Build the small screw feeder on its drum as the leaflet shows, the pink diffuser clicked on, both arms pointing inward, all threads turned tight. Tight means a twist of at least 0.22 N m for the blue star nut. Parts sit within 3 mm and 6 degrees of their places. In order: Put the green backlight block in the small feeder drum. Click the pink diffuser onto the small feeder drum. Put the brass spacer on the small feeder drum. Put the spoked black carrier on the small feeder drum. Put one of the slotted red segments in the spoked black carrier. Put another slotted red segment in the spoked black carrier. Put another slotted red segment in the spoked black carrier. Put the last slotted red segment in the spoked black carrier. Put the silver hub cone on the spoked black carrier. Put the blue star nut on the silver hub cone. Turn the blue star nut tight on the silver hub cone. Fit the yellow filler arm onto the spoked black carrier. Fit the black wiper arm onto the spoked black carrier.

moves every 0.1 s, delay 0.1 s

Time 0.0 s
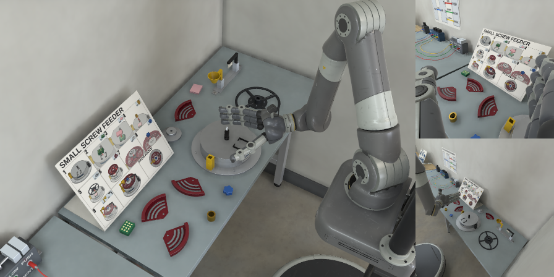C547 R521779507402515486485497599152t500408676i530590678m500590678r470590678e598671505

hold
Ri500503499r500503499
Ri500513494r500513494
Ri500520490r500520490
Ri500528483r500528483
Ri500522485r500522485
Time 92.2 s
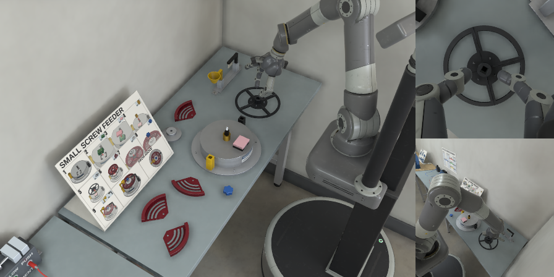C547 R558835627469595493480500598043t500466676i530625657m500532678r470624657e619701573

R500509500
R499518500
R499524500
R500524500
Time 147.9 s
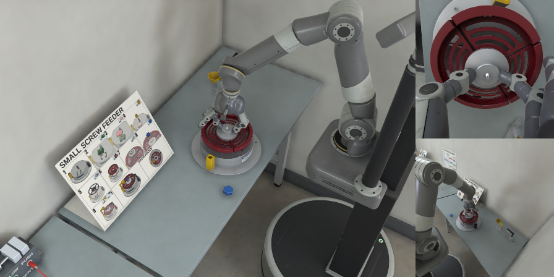C547 R522824559498600501407497538035t500474676i530601674m500533678r470607671e601696541

Rt500498500m500501500
Rt500497500m500503500r500500501
Rt500496499m500503500r500500501
Rt500488500i500507496m500507500r500504497
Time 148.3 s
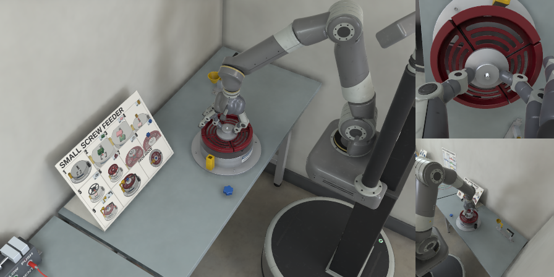C547 R522824559498600501407497537041t500471676i530601674m500535678r470608670e601696541

Rt500488500i500514491m500507500r500507495
Ri500518488m500503500r500511492
Ri500516488m500499500r500511491
Rr500510492
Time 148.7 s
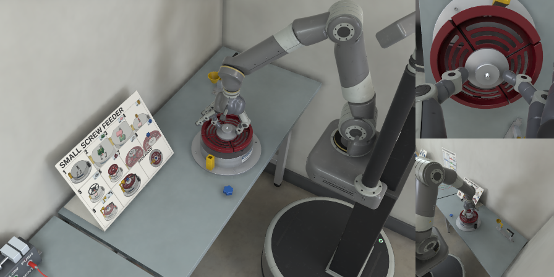C547 R522824559498600501407497537057t500460676i530616665m500541678r470615665e601696541

Ri500506494r500508493
Ri500504497
hold
hold
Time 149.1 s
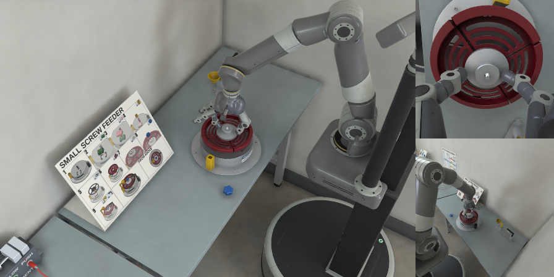C547 R522824559498600501407497537057t500459676i530623658m500539678r470623658e601696541

Rr500501499
hold
R500494497
R500484493
R498481479t500505500m500495500
R497487460499499501500
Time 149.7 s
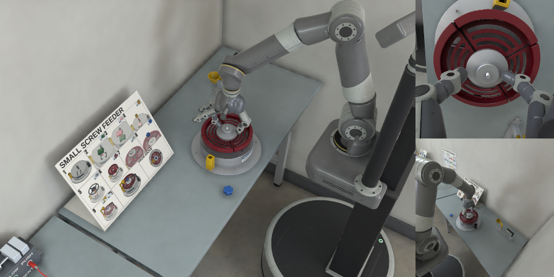C547 R522820558498600501407497538057t500459676i530624657m500539678r470624657e603695540

R496496448498499501500t500505500m500495500
R497504443497499501500t500505499i500499501m500493499r500499501
R498511444497498501500t500501500i500500499m500499500r500501500
R499517446498496501500t500501500m500499500
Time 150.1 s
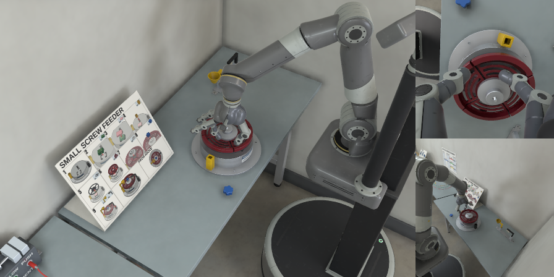C547 R520818536496600499407497536046t500464676i530624657m500533678r470624657e605694536

R500523447499495501500i500501499m500501500
R501528450501495500500
R501529460502495499500
R500526473502496500500
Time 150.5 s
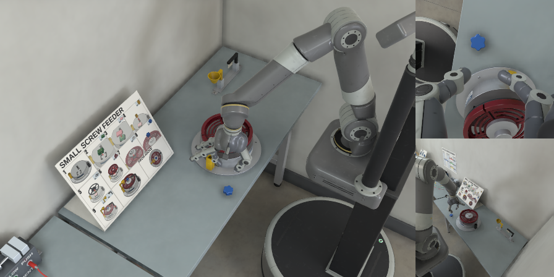C547 R520828513496600499405496530044t500465676i530625656m500533678r470624658e598697532

R500518486501498500500
R501508495500499500500
hold
hold
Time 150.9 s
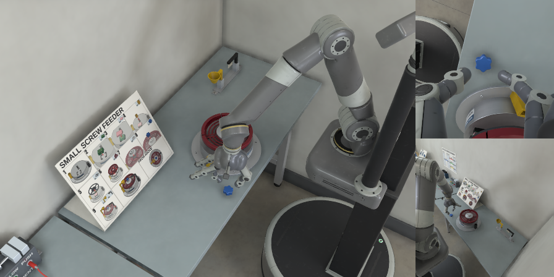C547 R520836505497600501404497526044t500465676i530625657m500533678r470624658e591700529

hold
R500509500
R500519501
R500524501
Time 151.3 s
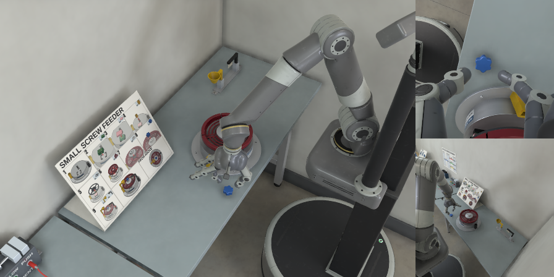C547 R520838505497600501404496526044t500465676i530625657m500533678r470624658e590700529

R500524500
R500519500
R500512501
hold
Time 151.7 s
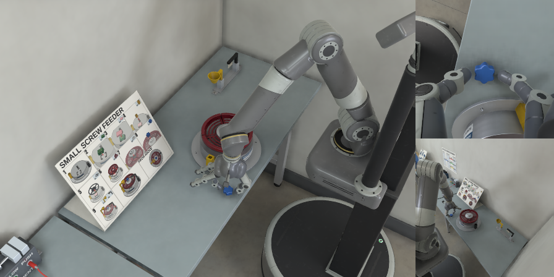C547 R520848505497600501404497526044t500465676i530625657m500533678r470624658e583704528

R501501500
hold
hold
R500499500
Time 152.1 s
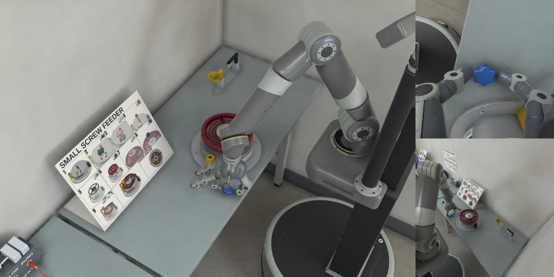C547 R521849505497600501404497526044t500465676i530625657m500533678r470624658e582704528

R500498499t500504500m500496500r500501499
Rt500505500m500495500
Rt500505500
Rt500505500m500495500
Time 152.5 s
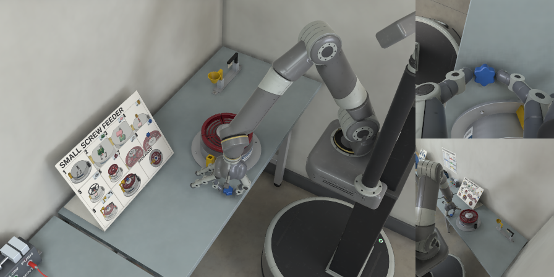C547 R521849505497600501404496526038t500468676i530625657m500529678r470623659e582704528

Rt500505500m500495500
Rt500505500m500495500
Rt500502499m500497499
Rt500506498i500495504m500490497r500499500
Rt500510496i500493506m500483494r500495504
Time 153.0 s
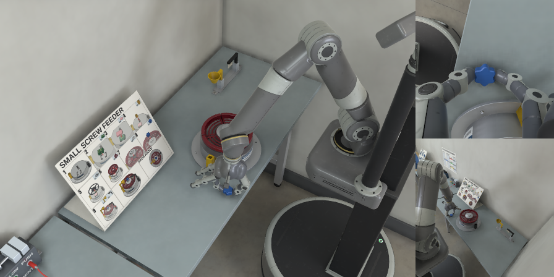C547 R521849505497600501404496526031t500472676i530625657m500526678r470623659e582704528

Rt500512496i500493506m500481493r500492506
R500498501t500513496i500492506m500481493r500493505
R500489502i500492506r500496503
R500477504i500492506r500499501
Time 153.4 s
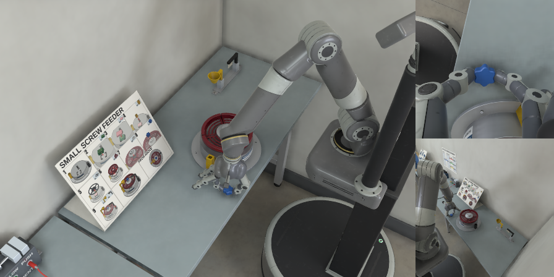C547 R520849505497600501404497526028t500473675i530617663m500525677r470610669e582704528

R501467513499499501500i500492505
R502461523i500492505r500501499
R502458531498499500500i500492505
R500458537498498500500i500492505
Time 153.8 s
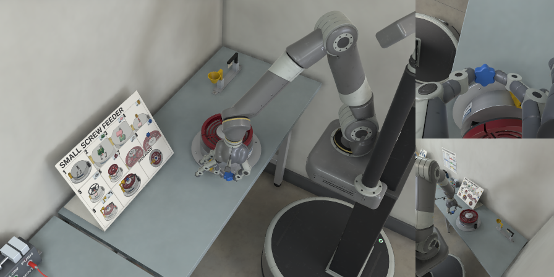C547 R521833512495600499403495525028t500473675i530606671m500525678r470608670e593698531

R499462542499496499500i500493504r500497502
R498466546500495499500r500495503
R496473550501494499500
R497480553502492499500
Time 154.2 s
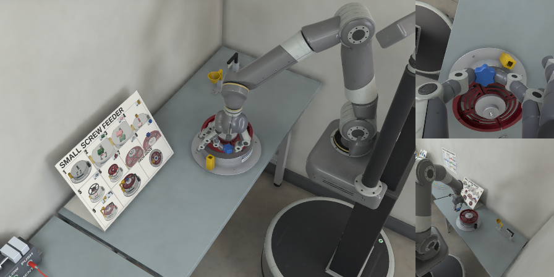C547 R520816531495600497402495519028t500473675i530599675m500525678r470605672e606694535

R499488554503492499500
R501494552503492499500i500498500r500498501
R502503541502493499500
R501510526501496500500i500498501r500498501
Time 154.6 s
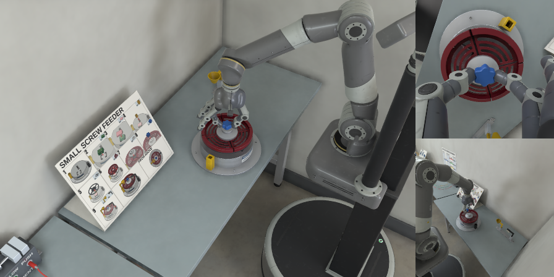C547 R520812555496600500400496506028t500473675i530597676m500525678r470603673e608694539

R501508512
R501502503
Ri500498500r500498501
hold
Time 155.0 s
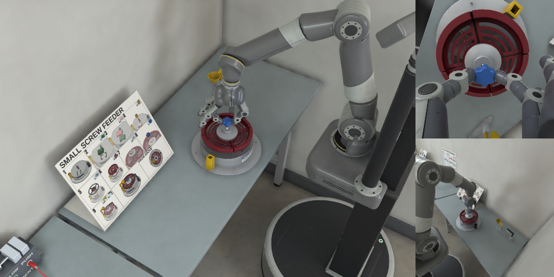C547 R520814559496600500400496504028t500473675i530596676m500525678r470601674e606695541

R500501500
R500505499
R500509499499500499500
R501509500
R501507500500500500500
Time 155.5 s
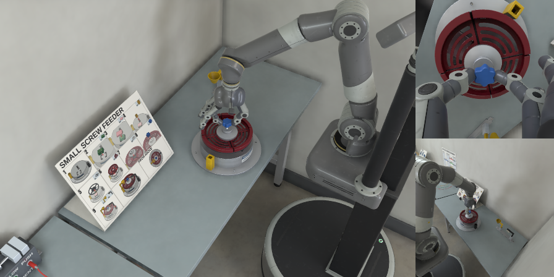C547 R520816559496600500400496504028t500473675i530594676m500525678r470600674e604695541

hold
R500501500
hold
hold
R500501500500520500500
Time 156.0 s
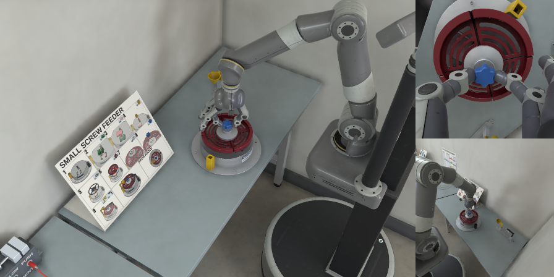C547 R520818559497600500400497504028t500473675i530594676m500525677r470600674e604695542

R500501499500540500500
R499501499500546500500
R499501500500547500500
R500501500500548500500
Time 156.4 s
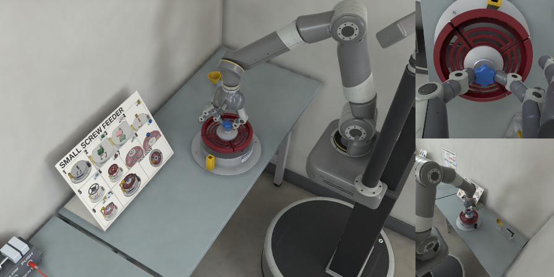C547 R520818559497600501409497541028t500473675i530594676m500525677r470600674e603695541

R500501500500547500500
R500501500500547500500
R500501500500547500500
R500501500500547500500
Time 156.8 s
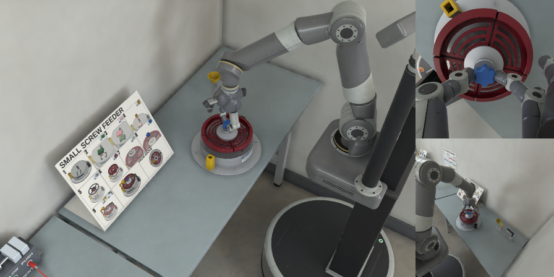C547 R520818559499600503469497595028t500473675i530594676m500525677r470600674e602695539

R500501500500548500500
R500501500500549500500
R500501500500550500500
R500501500500551500500
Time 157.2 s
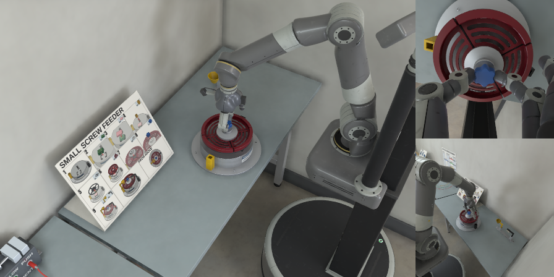C547 R520818559501600503541497591028t500473675i530594676m500525677r470600674e601696538

R500501500500551500500
R500501500500551500500
R500501500500552500500
R500501500500552500500
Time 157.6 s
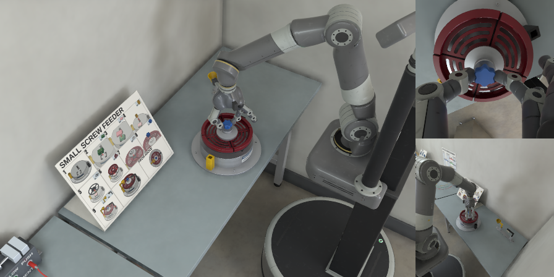C547 R520818559503600501594497535028t500473675i530594676m500525677r470600674e599696536

R500501500500543500500
R500501500500523500500
hold
hold
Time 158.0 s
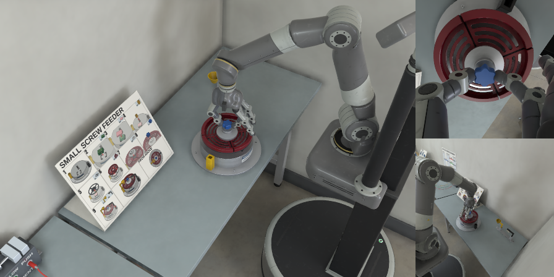C547 R520818559503600500597497476028t500473675i530594676m500525677r470600674e598697535

Rt500510497m500484495r500499500
Rt500504499m500493498
Rt500499500m500501500r500501500
Rt500498500m500502500r500501500
Rt500497500m500503500
Rt500496500m500503500
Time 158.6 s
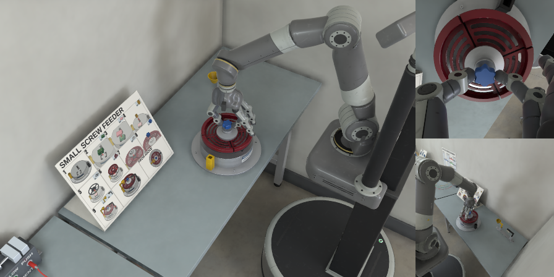C547 R520818559503600500597497476032t500472676i530594676m500527678r470601674e598697535

Rt500494500i500512494m500505500r500510494
Ri500517491r500513491
Rt500497500i500521488r500514491
Ri500515490r500513490
